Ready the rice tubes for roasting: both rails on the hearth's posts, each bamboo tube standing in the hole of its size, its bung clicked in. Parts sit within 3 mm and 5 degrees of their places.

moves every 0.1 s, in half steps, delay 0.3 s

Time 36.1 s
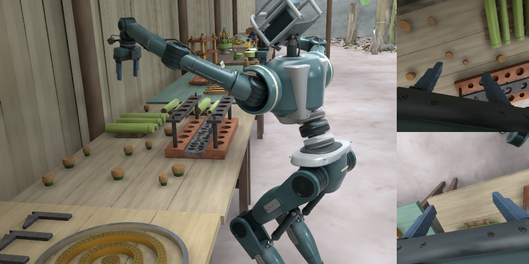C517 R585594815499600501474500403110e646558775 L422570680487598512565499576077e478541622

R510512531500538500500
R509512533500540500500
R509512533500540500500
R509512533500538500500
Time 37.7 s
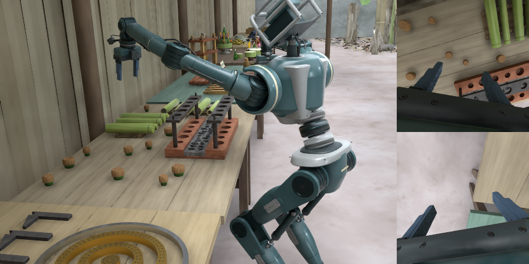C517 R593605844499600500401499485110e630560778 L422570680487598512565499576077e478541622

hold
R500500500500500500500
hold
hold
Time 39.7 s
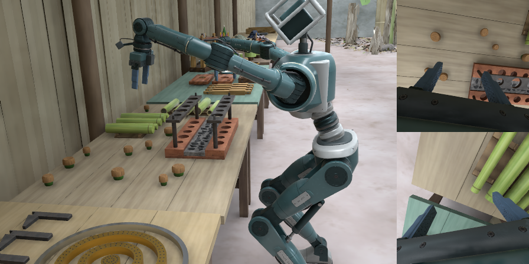C517 R530606852499600500412499453110e589561801 L444570628483598506527499596077e516541599

B497459587
B498459586
B498460585
B498461583
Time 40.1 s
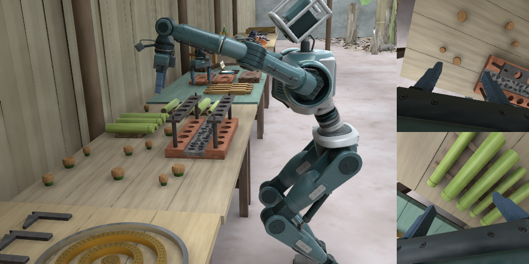C517 R494606842499600500426499433110e564561807 L466570603482598502503499600077e543541593

B497463581
B497465577
B498466572
B498468567
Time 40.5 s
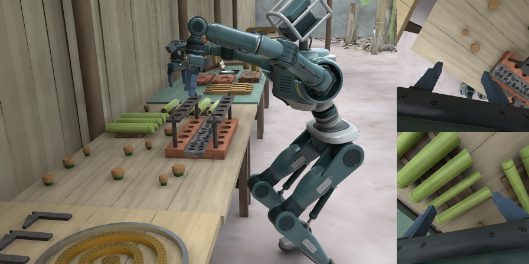C517 R462606823499600500444499417110e538561807 L493570586482598497478499598077e570541595

B498471561
B497475555
B498478548
B498481541
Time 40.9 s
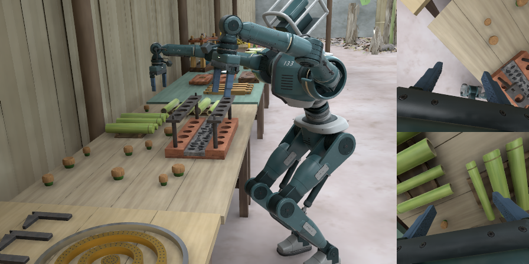C517 R439606802499600499463499407110e516561802 L518570576483598494459499591077e593541601

B498484533
B498488526
B499492517
B500496509
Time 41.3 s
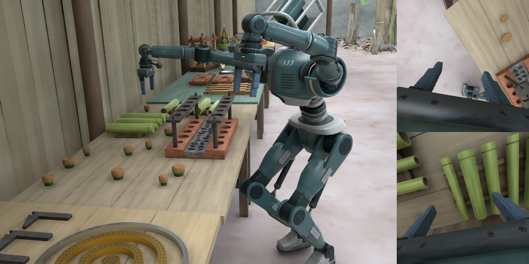C517 R427606786499600499475499403110e503561795 L536570572484598491447499585077e607541608

hold
hold
R500502500500500500460
R500516500500500500460
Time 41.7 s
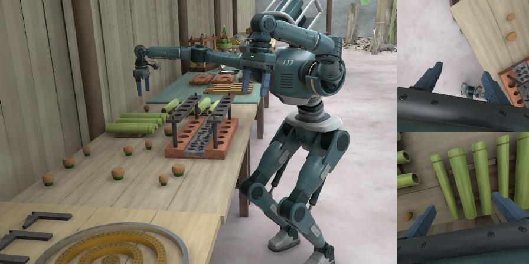C517 R423606781499600499480499402110e498561793 L542570572485598491443499582077e612541611

R499534497500500500460
R499554497500500500462
R501568498
R500574500
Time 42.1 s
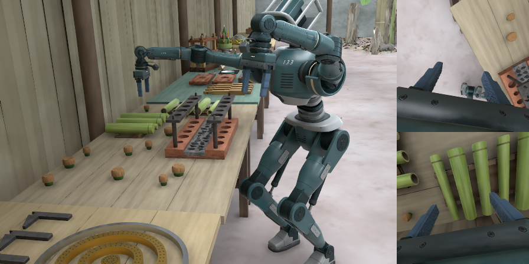C517 R424608781499600499480499402095e498562793 L542570572485598491443499582077e612541611

R498570499
R498558499
R501544498
R500524500
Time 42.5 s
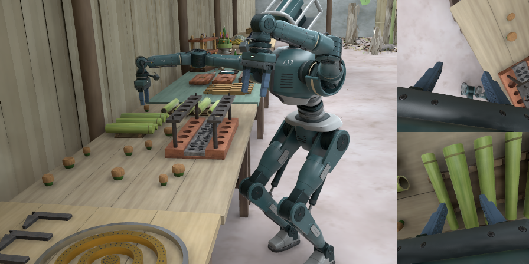C517 R423622780499600499480499402061e498567795 L542570572485598491443499582077e612541611

R500508500
hold
hold
R500516500500498500500
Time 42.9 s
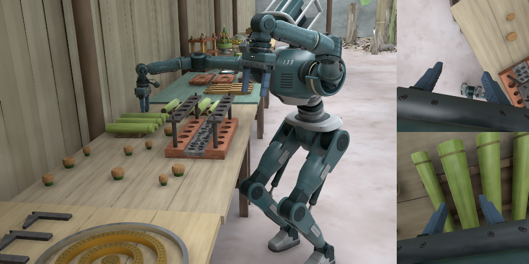C517 R423630780499600499480499402061e497571796 L542570572485598491443499582077e612541611

R500534500
R498550499
R498554499
R500546500
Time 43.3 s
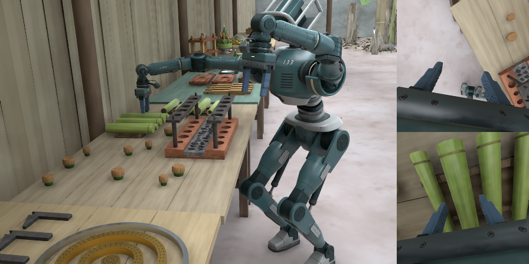C517 R423632780499600499481499402061e497571796 L542570572485598491443499582077e612541611

R502532501
R500516500
hold
hold
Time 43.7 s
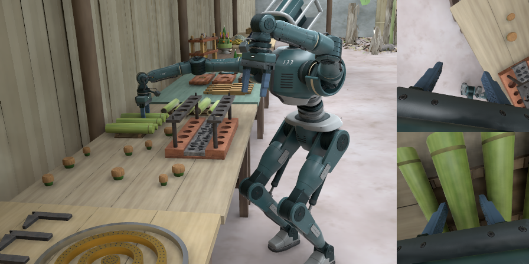C517 R423642780499600499480499402061e497576794 L542570572485598491443499582077e612541611

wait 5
R498500499501500498460
R498500499501500498460
R501500498500500500460
R502500501500500500460
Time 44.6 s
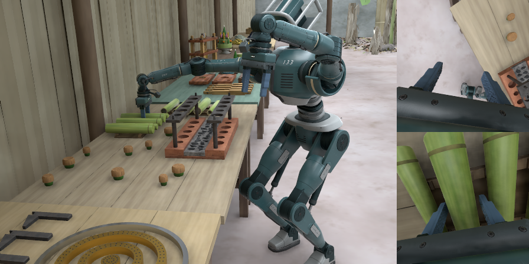C517 R423643780499600499481499402061e497577794 L542570572485598491443499582077e612541611

R500500500500500500490
R500500500500500500490
R500490500500500500490
R500470500
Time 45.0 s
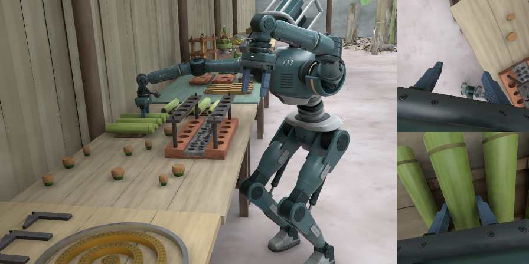C517 R423643780500600499481499402047e496577793 L542570572485598491443499582077e612541611

R499442497502500505500
R502418492503500512500
R509402482502498519500
R519396469503494521500
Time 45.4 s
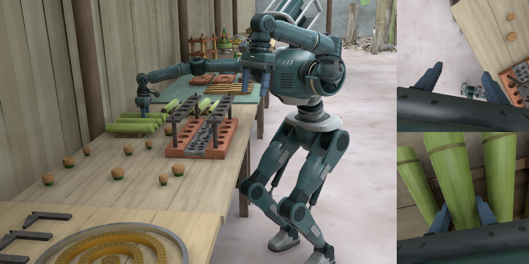C517 R423641780500600500481500402047e496576793 L541570572485598491443499582077e612541611

R528402455504490524500
R534410445503488526500e529466547
R541418437503486526500e525472536
R546424431503484526500e520480527
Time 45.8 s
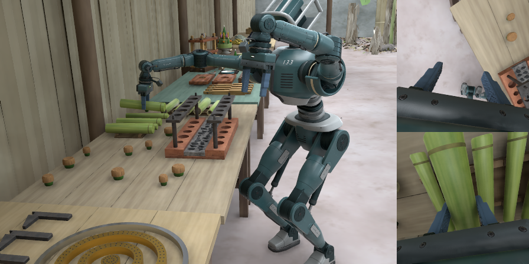C517 R425623777488599502482500402047e501567804 L541570572485598491443499582077e612541611

R548432425502484528500e517486521
R549438424502484529500e513486515
R553442421500484529500e506488505
R556446418499484530500e504484500
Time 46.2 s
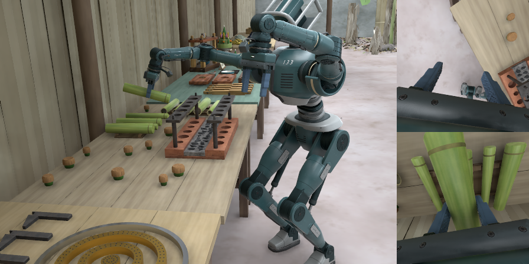C517 R433605764469595503492500400047e506561812 L542570572485598491443499582077e612541611

R558450419499484530500
R559452417498482532500
R560456415496482531500
R561458414496482531500
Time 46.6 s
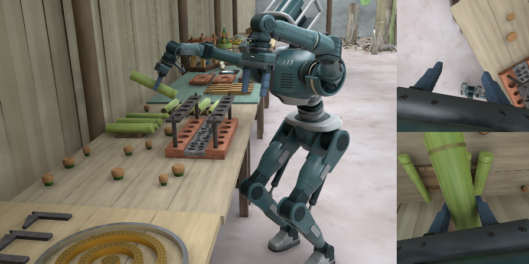C517 R444594748449586498503500400047e508559814 L541570572485598491443499582077e612541611

R561462412496482531500e488470464
R563464413494482532500e489466457
R565468413492482532500
R566470412492482532500
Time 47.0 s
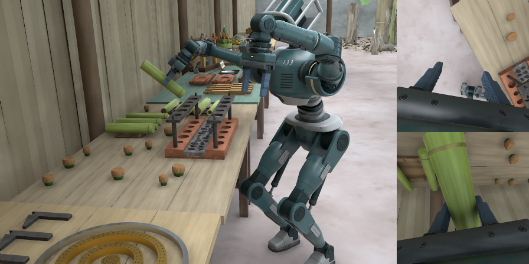C517 R457584731431572489515500401047e507555811 L541570572485598491443499582077e612541611

R567474410493482530500
R569476411491482529500e488468422
R569480411489484528500e491468412
R570482412489484528500e494472404
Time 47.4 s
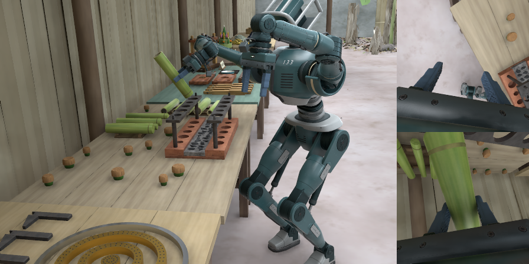C517 R470578713419553476528500404047e504549800 L542570572485598491443499582077e612541611

R571488410489484528500e497480395
R570492412488484525500e505484392
R570498412489484524500e512490386
R570500412489486524500e524484383
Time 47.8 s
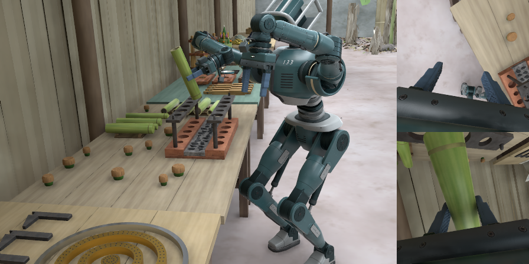C517 R485574694413534463539500408047e502542782 L541570572485598491443499582077e612541611

R569506413488486521500e546466383
R562512419489488519500e566452387
R551514433491490515500e571458405
R539514450492492512500e561472427
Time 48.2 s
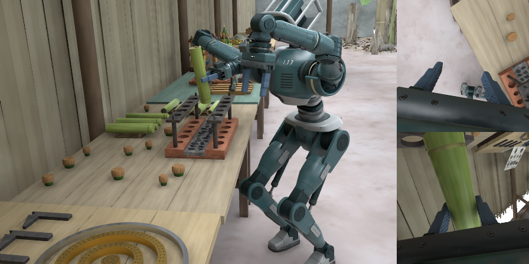C517 R500573676414515452549500413047e504539758 L541570572485598491443499582077e612541611

R523510469e541486455
R510504487498498504500
hold
hold
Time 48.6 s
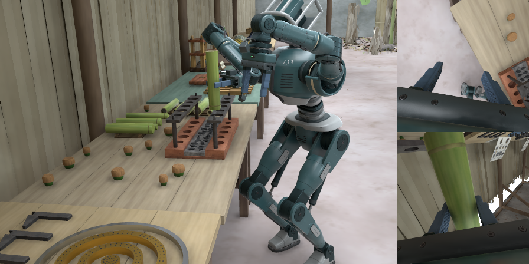C517 R511576662416501445555499416047e518532738 L542570572485598491443499582077e612541611

hold
hold
hold
hold
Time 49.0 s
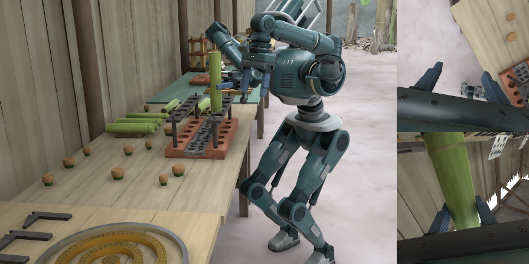C517 R512577660417500444556500417047e520531736 L542570572485598491443499582077e612541611

hold
R503512504
R505526504
R504542502e510510474
R500550500501500498500e520506467
R500558500e514518465
R500570500504500495500e503534466
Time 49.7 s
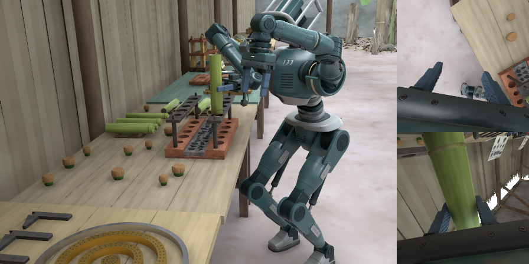C517 R513581660417500444556499417047e519533734 L541570572485598491443499582077e612541611

R501558498
hold
R502514501
hold
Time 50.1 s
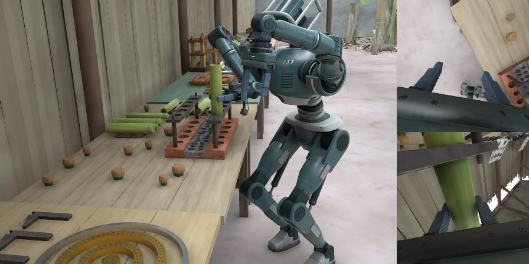C517 R512591660417500445555500417047e522536728 L542570572485598491443499582077e612541611

R502512501502500496513
hold
hold
hold
